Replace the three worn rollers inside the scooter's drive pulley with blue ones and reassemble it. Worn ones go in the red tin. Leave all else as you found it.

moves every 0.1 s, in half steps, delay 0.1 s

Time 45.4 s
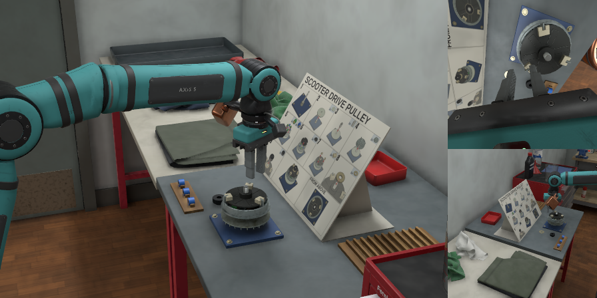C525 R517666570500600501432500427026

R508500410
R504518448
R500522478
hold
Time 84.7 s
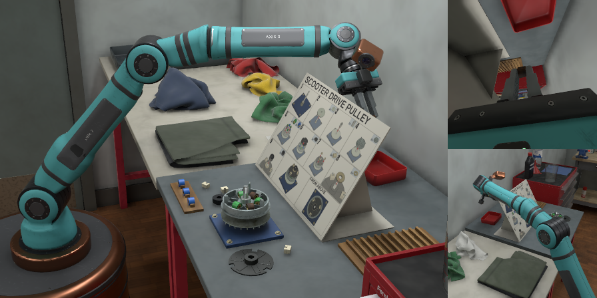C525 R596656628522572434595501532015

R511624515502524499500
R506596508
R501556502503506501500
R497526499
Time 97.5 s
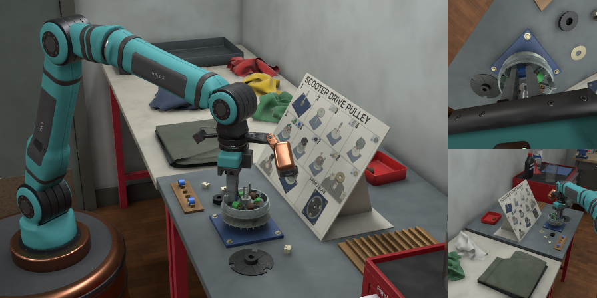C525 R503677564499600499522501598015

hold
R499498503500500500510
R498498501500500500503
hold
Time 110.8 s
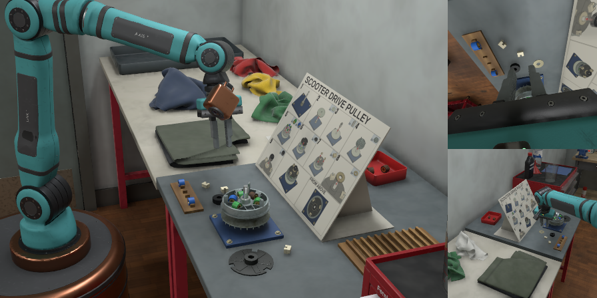C525 R495668612507596474595501531024

R414546387517502504500
R424560402514502503500
R446566434
R469560463503500503500
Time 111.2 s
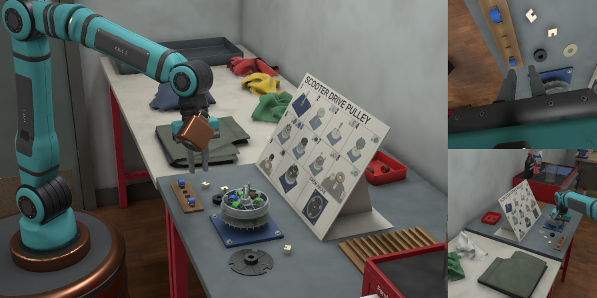C525 R481676592505599484595500530024

R488540488
R497518499
hold
hold
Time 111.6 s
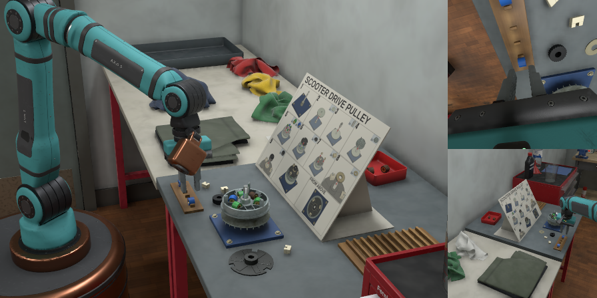C525 R477685587504599486595500530024

hold
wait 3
R500498504
hold
hold
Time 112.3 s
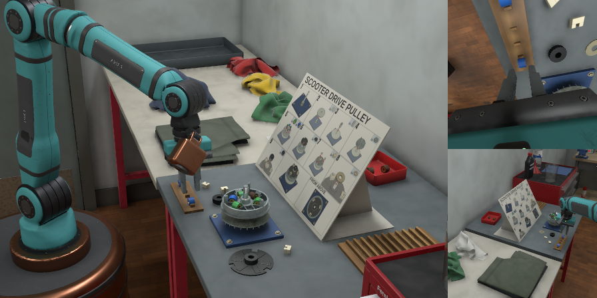C525 R477685587504599486595501530024

hold
R498514501
R498532501
R498540501
R500532500
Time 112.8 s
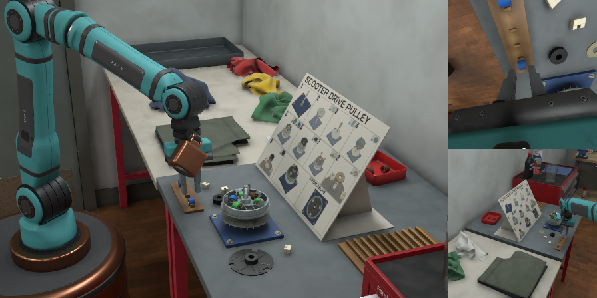C525 R477687588504599486595501530024

R498516501
hold
hold
hold
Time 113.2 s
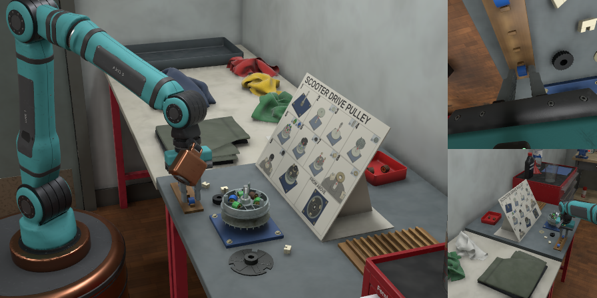C525 R477691587504599486596501530024

R499498503500500500476
hold
hold
hold
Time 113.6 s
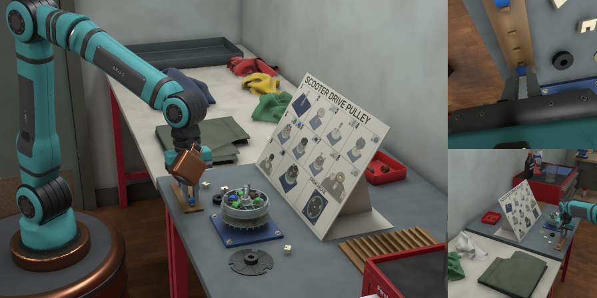C525 R477691587504599486596501530015

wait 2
R499474503
R500446500
R508412492501500497500
R520396481503500497500
R546404459508500494500
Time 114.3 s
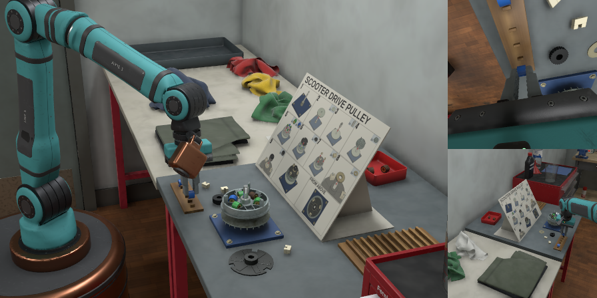C525 R477685587504599486595500530015

R571422436512498493500
R592442414515498489500
R602450403516498487500
R607454399517498484500
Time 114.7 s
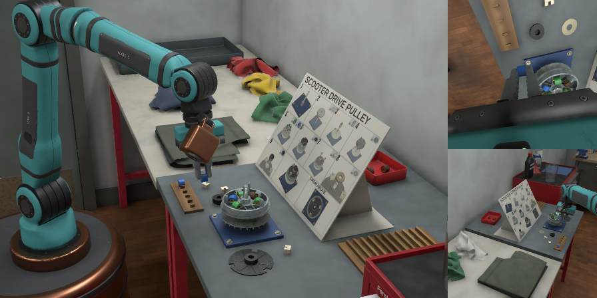C525 R488670578508599492595495530015

R606460401517498484500
R594474413516498487500
R575494430512500488500
R547524457
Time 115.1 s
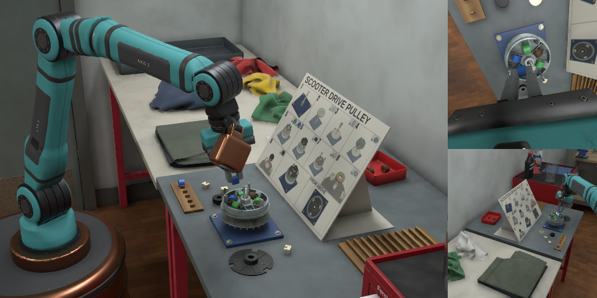C525 R506663561516599503594484530015

R522548480
R507554495
R500546500
R498526501500500500500
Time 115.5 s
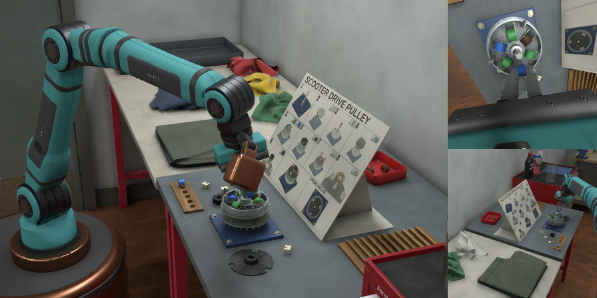C525 R512670555519598506593480530015

R499510503
hold
hold
hold
